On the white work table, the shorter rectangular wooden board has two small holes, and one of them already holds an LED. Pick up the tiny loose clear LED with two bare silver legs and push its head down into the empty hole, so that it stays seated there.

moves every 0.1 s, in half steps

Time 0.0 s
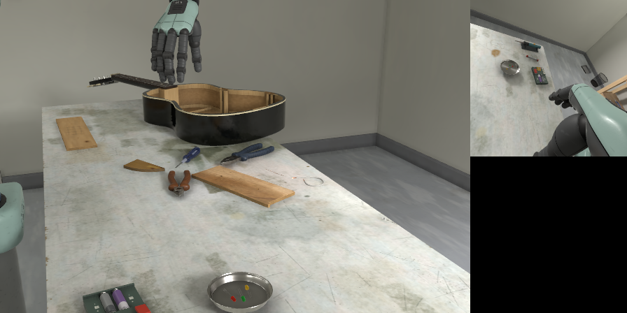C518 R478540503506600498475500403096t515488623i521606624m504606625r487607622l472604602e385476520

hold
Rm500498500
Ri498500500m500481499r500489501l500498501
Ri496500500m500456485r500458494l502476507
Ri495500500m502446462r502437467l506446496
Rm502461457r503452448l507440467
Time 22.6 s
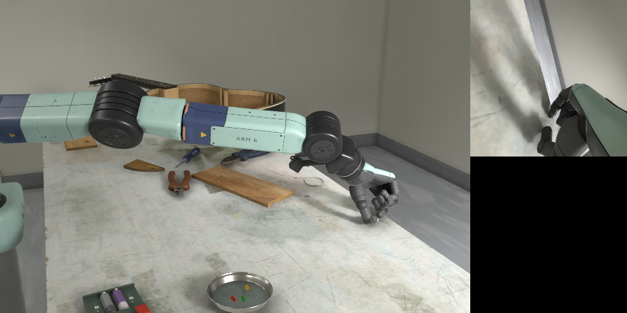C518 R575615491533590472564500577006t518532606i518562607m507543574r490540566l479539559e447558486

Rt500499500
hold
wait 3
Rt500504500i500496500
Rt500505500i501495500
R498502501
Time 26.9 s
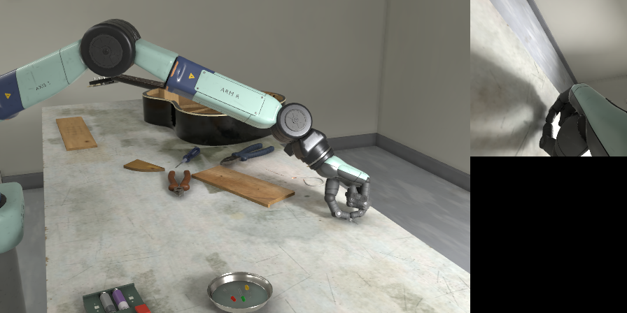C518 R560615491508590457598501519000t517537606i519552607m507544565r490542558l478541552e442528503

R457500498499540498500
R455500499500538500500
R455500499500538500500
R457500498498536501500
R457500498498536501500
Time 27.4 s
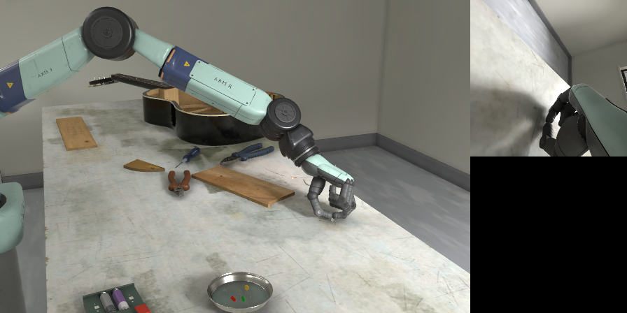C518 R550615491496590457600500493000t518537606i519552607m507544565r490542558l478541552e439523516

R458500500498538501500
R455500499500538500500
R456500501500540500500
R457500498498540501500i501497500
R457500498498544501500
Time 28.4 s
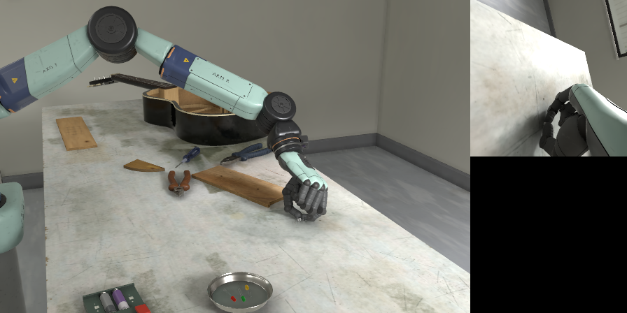C518 R533615490473590467578500437000t518538606i520552608m507544565r490542558l478541552e437525531

R483502497499544503500
R489502496498538501500
R495502498500528500500
hold
hold
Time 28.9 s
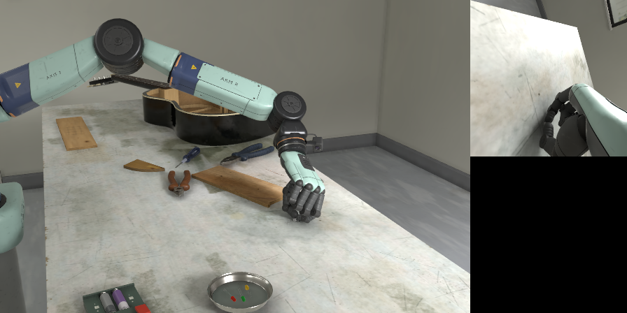C518 R531615490466590473562500422000t518538606i520552608m507544565r490542558l478541552e440531530

Ri500496497
hold
hold
R499504498t501502499i500498499
Rt500501500i501500500
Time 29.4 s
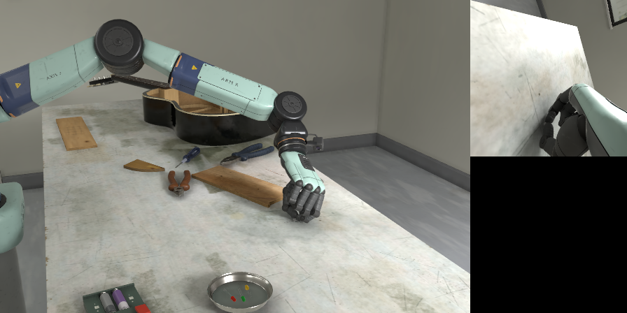C518 R531615490466590473562500422000t517537606i519552608m507544565r490542558l478541552e440532530

Rt500498500i500502501
Rt500496500i500504500
R500500500t500491501i499511500m500500502r500499502l500499501
R500494500t500495500i498512500m500499505r500498503l500500503
R499490498t500499500i498510500m500500506r500497504l501498505
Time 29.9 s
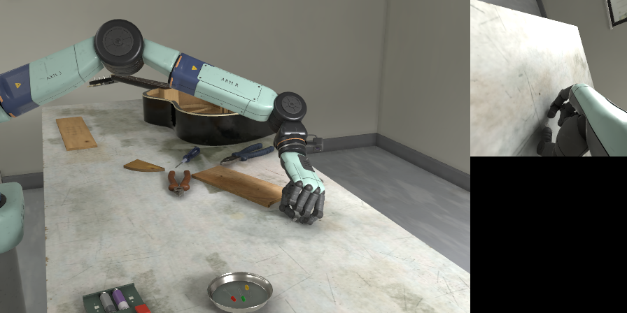C518 R531615490466590473562500422008t517530606i518563607m507543568r490540560l478541554e440532530

R497484499i499503500m499500506r500498503l500499503
R496484495i500499500r500500502
R494486496i500497500m500500503r500500502l500500502
Rr500500502
R497494499r500500502
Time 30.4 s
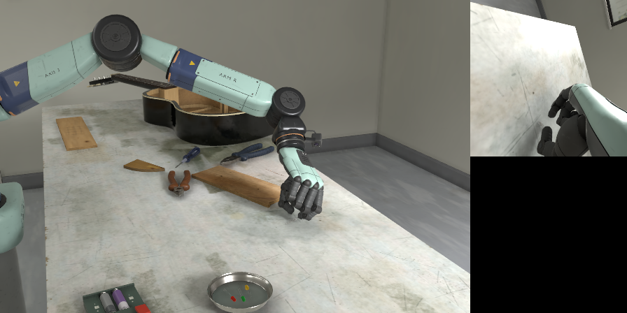C518 R530612489466590473562500422006t517532606i518563607m506543574r490539564l478540558e439529530

Rl501500501
Rr500501501
Rr500501501
hold
R501500502499486503500
R499496503495462504500
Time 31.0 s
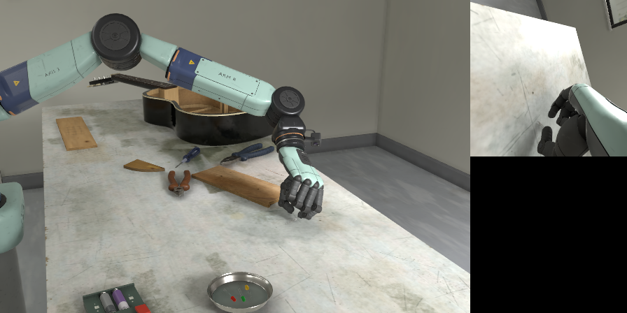C518 R530612489466590472565501424006t517532606i518563607m506543574r490540566l479540559e439529530

R498494505492438506500
R496492506489424505500
R496494506486418504500
R495494509488416503500
R495494509487416502500
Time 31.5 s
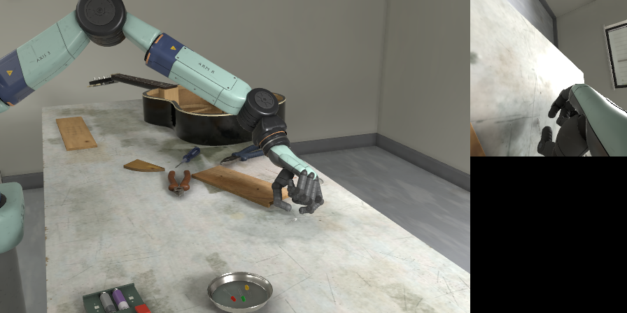C518 R531610490484586451594499467006t517532606i518563607m506543574r490540566l479540559e432516533

R494494507487416502500
R494496507487416500500
R494498507488416499500
R494498507488416497500
R494498505489418496500
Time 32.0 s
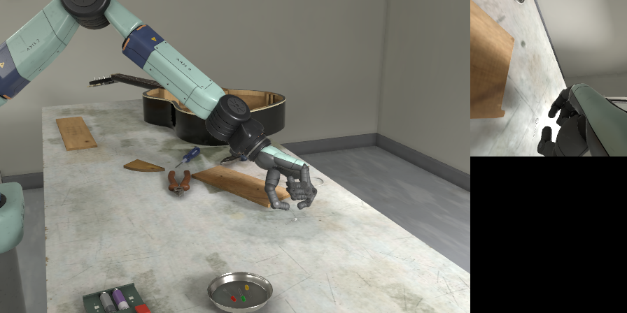C518 R531609491516580443597499526006t517532606i518563607m506543574r490540566l479540559e425507532

R493500503488418494500
R494498501490418494500
R496500500491416491500
R497500499493416490500
R498502496493416490500e528514447
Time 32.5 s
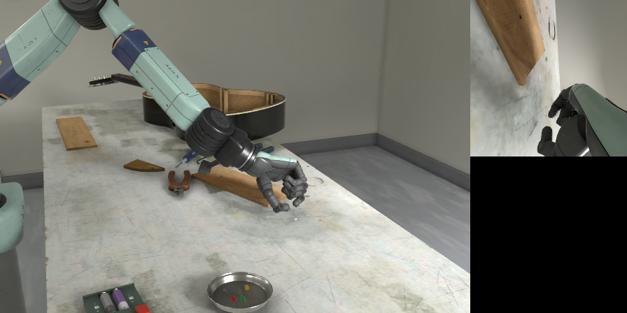C518 R531609492551575457566498575006t517532606i518563607m506543574r490540566l479540559e426507530

R498502496493418490500e533522440
R499504494495418489500e538530435
R499504494497416488500e542540429
R501506493498416487500
R501508493498416487500
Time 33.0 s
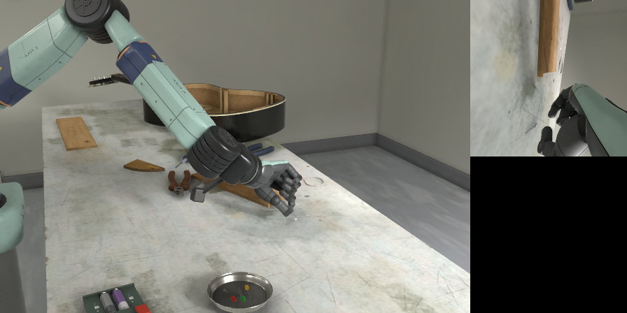C518 R532609493572568491514499599006t517532606i518563607m506543574r490540566l479540559e433512517

R505508491500416487500
R505508491500416487500
R506508488503416488500l500499500
R506510490503416488500
R506510488504424489500
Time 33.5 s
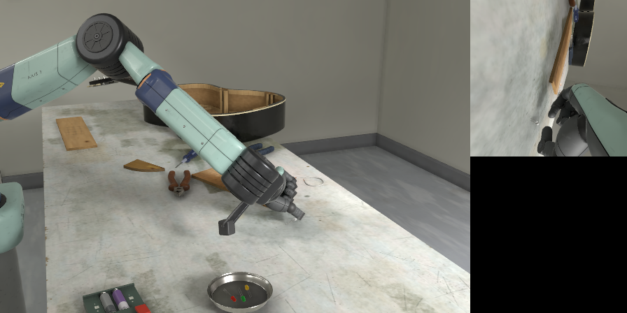C518 R533610493571562534457500590006t517532606i518563607m506543574r490540566l479539559e442528501

R505510491505436491500
R501508493504454494500
hold
hold
hold
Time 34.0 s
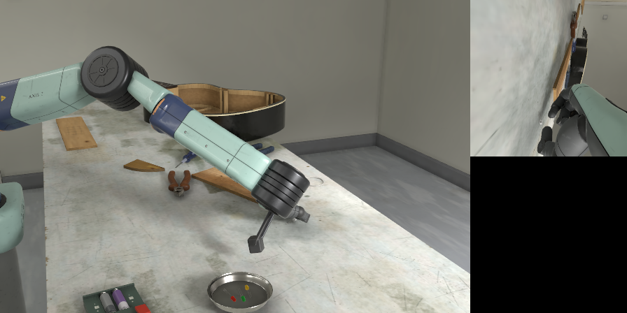C518 R532612493562559552435500576006t517532606i518563607m506543574r490540566l479539559e446541491

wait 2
R502502499500498500500
R502506499500496500500
R500510500
R500512500
R500512500500498500500
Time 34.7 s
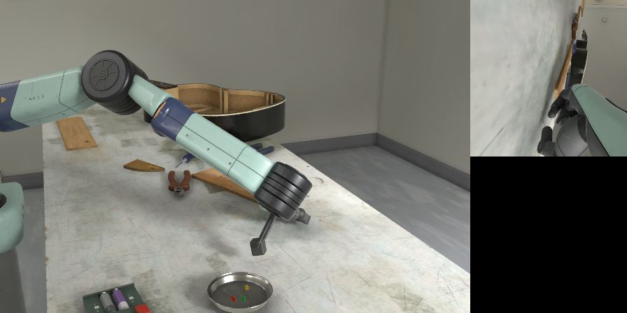C518 R532613493561559553434500575006t517532606i518563607m506543574r490540566l479539559e446543490

R500510500
R500508500
R500506500
R500508500
R500508500
R500500500t501499501
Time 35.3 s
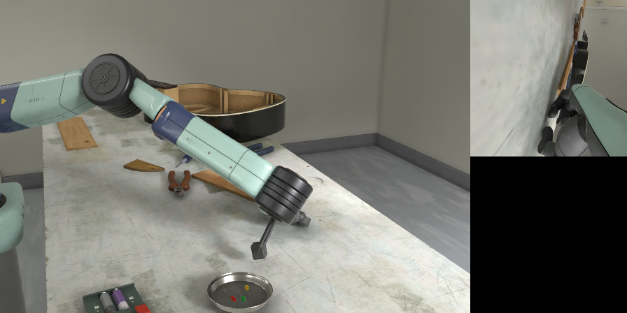C518 R532614493561559554434500575006t517532606i518563607m506543574r490540566l479539559e446545490

Ri500500501
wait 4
Rt501504500i501495500
R500504500
Rt500504500i500495500
R500506500i500495500
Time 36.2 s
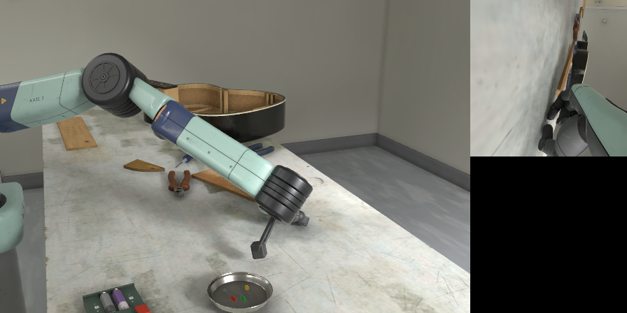C518 R532614493561559554434500575000t517536606i518559608m507544574r490540566l479539559e446544490

Ri500495500
Rt500502500i501494500
Rt500497500i501494499
R502506499t500499500i500498499
Rt501503498i501496497m500500498r500500499l500501499
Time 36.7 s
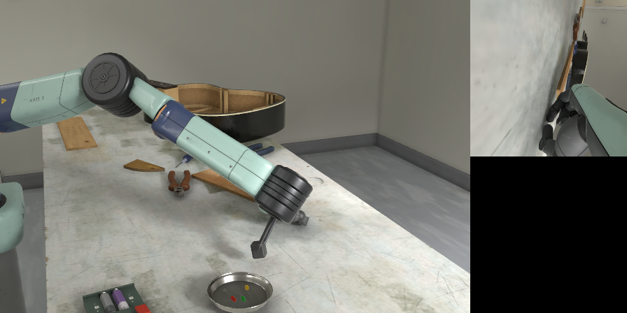C518 R532614493561559554434500575000t517535606i519555608m507544574r490540566l479539559e446544490

Rt501505497i501495497m500500497r500500497l501500497
Rt501504498m500500497l501500497
Ri500497499m500500497r500500497l501500497
Rm500500497r500500497
Rm500500497r500500497l500500498
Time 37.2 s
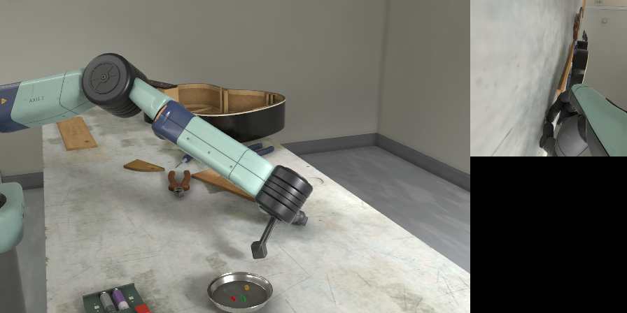C518 R532614493561559554434500575000t518538605i519553607m507544569r491540561l479539555e446544490

Ri501496499m500500497r500500497l500500498
Rm500500497r500500497l500501498
Rm500500497l500501498
Rt500503499m500500497r499501498
Rm500501498l500501499
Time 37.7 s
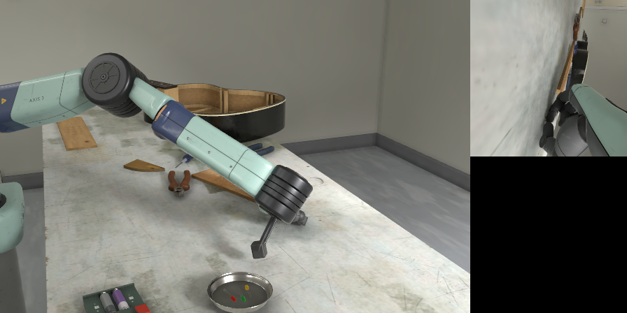C518 R532614493561559554434500575000t518538605i519553607m507544564r490540557l479540552e446544490

Rm500501498r500501499l500501499
Rr500502499
Rl500501499
hold
R499504498
R499498498
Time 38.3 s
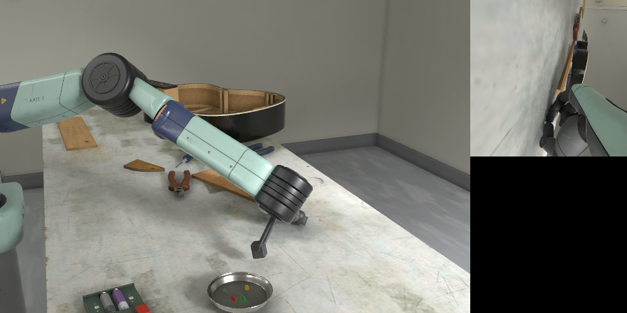C518 R532614493561559554434500575000t517538606i519553607m507545563r490542556l478542551e446544490

R500492500
R502482499
R501476502501510506500
R500474504502522514500t501502500i500498499m500500502r500500501l501499501
R497476508501532521500m500499503r500500502l501499502
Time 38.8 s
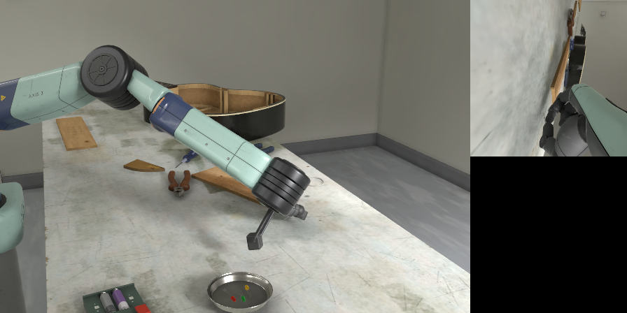C518 R532611493561561550439497579000t518538606i519552608m507545564r490542557l479541551e445541491

R494478510501538526500m500499504r500499503l501499503
R493478512502540528500t500502499
R492480515502540528500
R490480520502540528500
R488482521502540528500
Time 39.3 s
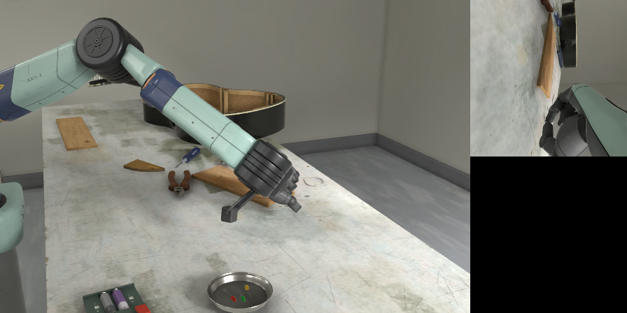C518 R531607495560572534464486592000t518538607i519553608m507544567r490541559l479541554e442529499

R487484524504540527500
R486486522504540527500
R485488525504540527500
R485488525504540527500
R484490527507540528500
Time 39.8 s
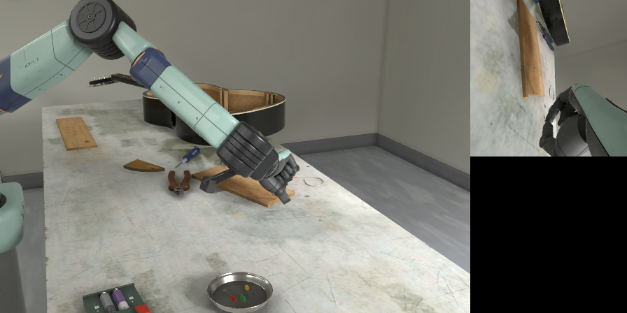C518 R528605500553582520495480598000t518538607i519553608m507544567r490541559l479541554e438519507

R484490527507540528500
R483492530507540528500
R483492530506540526500
R483494530508540525500e473470546
R482494528508540525500
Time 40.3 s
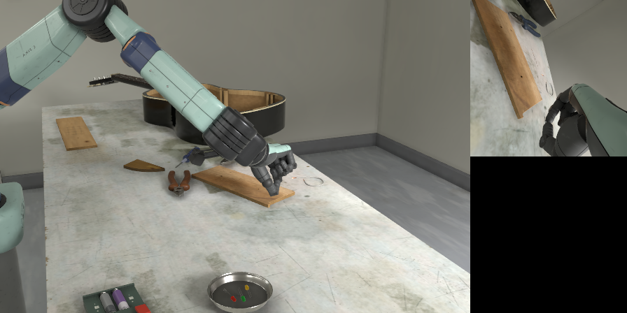C518 R524603505541591511527476594000t518538607i519553608m507544567r490541559l479541554e433511515

R482496528508540527500
R483498530508540527500
R484500527510540526500
R484500527510540526500
R485502525510540526500
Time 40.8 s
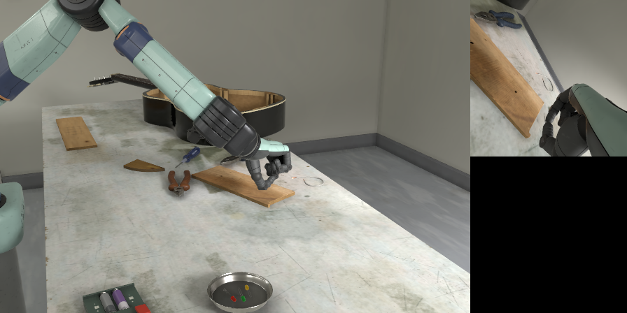C518 R520603511526596508556478580000t518538607i519553608m507544567r490541559l479541554e428507523

R486502527510540526500
R487502524509540524500
R488504521511540523500
R489504519511540523500
R490506516512540525500e488498530
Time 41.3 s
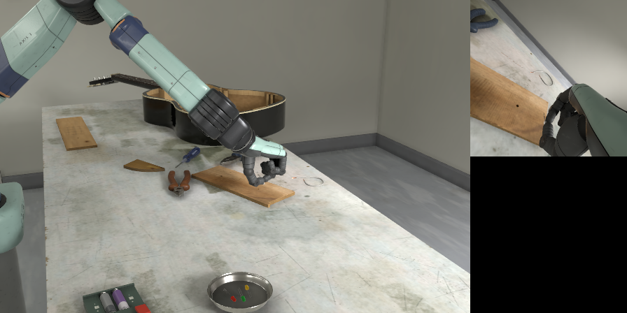C518 R517604515511599511579484560000t518538607i519553608m507544567r490541559l479541554e424504528

R492506515512540525500e490502531
R493508512514540524500
R494508512514540524500
R496510506513540523500
R498510505512536521500
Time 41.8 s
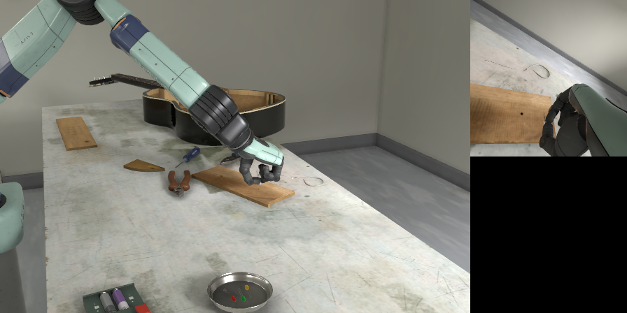C518 R515606518498598519594495534000t518538607i519553608m507544567r490541559l479541554e422504534

R501508502510530517500
R500504500508520512500
R500502500
hold
hold
hold
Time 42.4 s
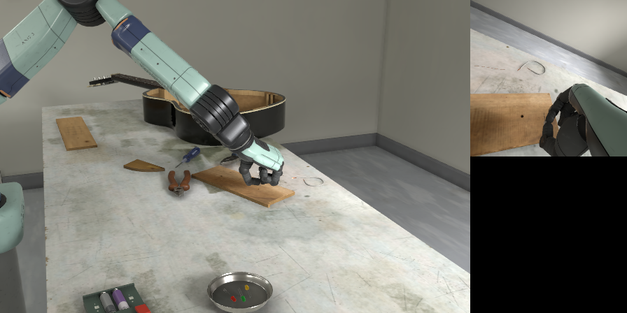C518 R515607518494597524597500523000t518538607i519553608m507544567r490541559l479541554e422505535

R499506516504500500500
R499512531510500502500
R498520543512500503500
R499524545512500503500
R497526537511500504500
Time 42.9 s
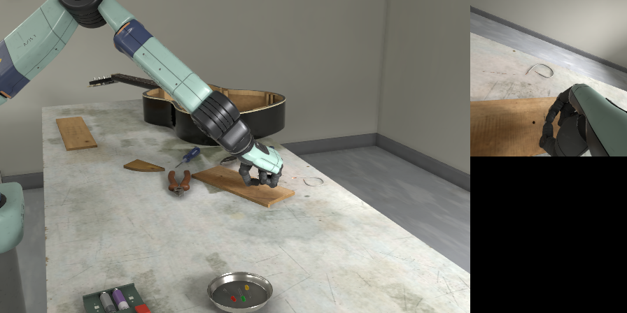C518 R515610525493595530597500523000t518538607i519553608m507544567r490541559l479541554e423506535

R499524525510500502500
R500516513t500503498m500500501r500500501l500499501
hold
hold
hold
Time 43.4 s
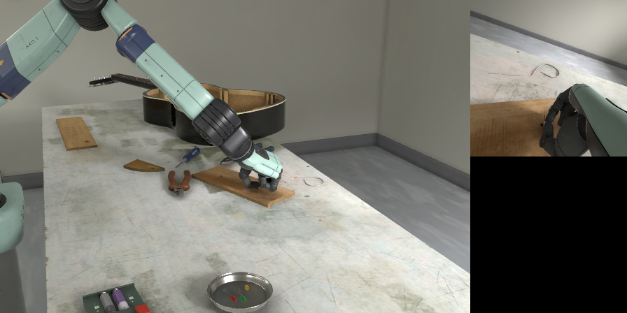C518 R515612527492594533597500523000t518538606i519553608m507544568r490541560l479540555e424507535

hold
R499500503
R498500505502498499500
R496502506
R496502506
R497504504e500504509
R499504503
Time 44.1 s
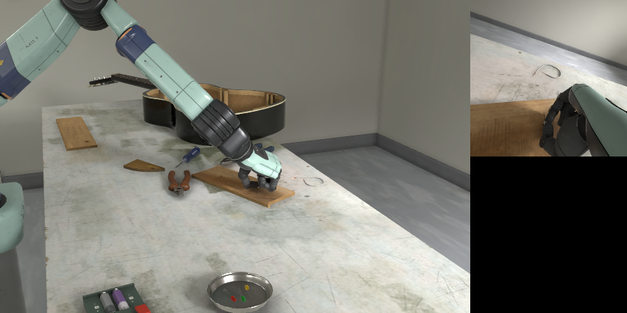C518 R514612528492594534597499524000t518538606i519553608m507544568r490541560l479540555e424507535

R500506500
R500506500498500501500
R500504500490500498500
R500502500480500496500
R500500500475500494500
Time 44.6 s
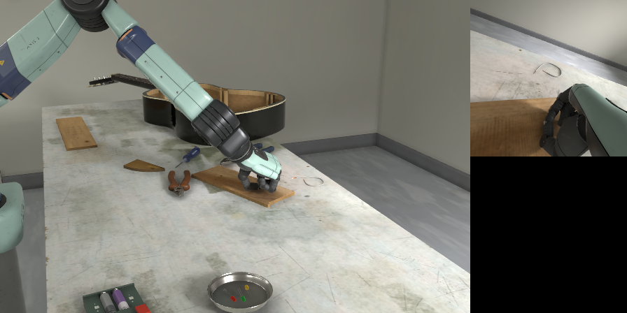C518 R514613528493595530597500524000t518538606i519553608m507544568r490541560l479540555e424508537

R500502500471500494500
R498502501471500494500
R499502503471502494500
R499502503478500495500
R501502502
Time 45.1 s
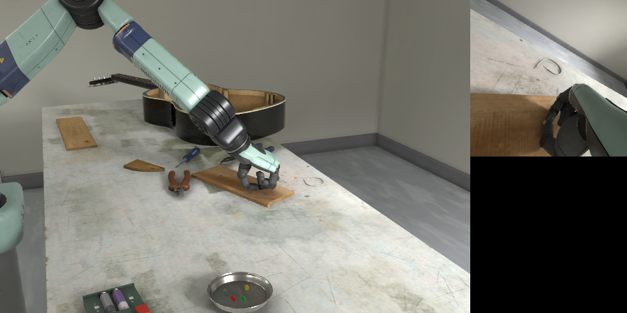C518 R514614528497599511597500523000t518538606i519553608m507544568r490541560l479540555e419507545

R500504500
hold
hold
R500500500
Rm500500499r500500499l500501499
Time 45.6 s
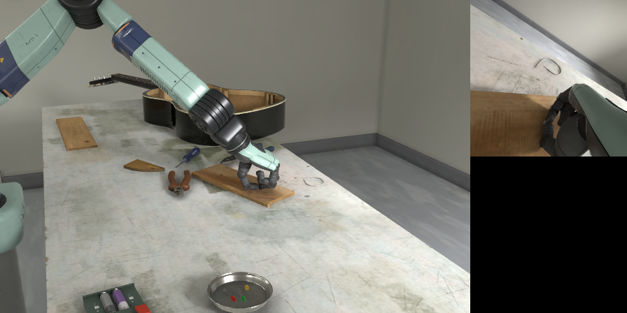C518 R514614528498600508597500524000t518538606i519553607m507544568r490541560l479540555e419507545

hold
hold
hold
hold
Ri500497499
